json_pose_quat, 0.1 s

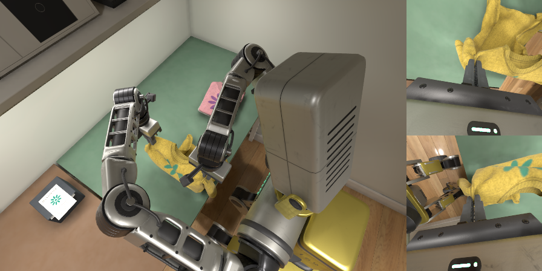R 267 43 968, 7 1 -100, 100 4 7, 4. L 501 52 967, -9 -1 -100, -100 -4 9, 4. Base. Camera 137 228 1595, 31 -41 -86, -81 -58 -2
{"right": {"position": [0.267, 0.043, 0.968], "rotation": [0.023, 0.694, 0.719, 0.026], "gripper": 0.004}, "left": {"position": [0.501, 0.052, 0.967], "rotation": [0.032, 0.721, -0.692, -0.029], "gripper": 0.004}, "base": [0.000, 0.000, 0.000]}

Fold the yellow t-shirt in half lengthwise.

{"right": {"gripper": 0.000}, "left": {"rotation": [0.031, 0.721, -0.692, -0.029], "gripper": 0.000}}
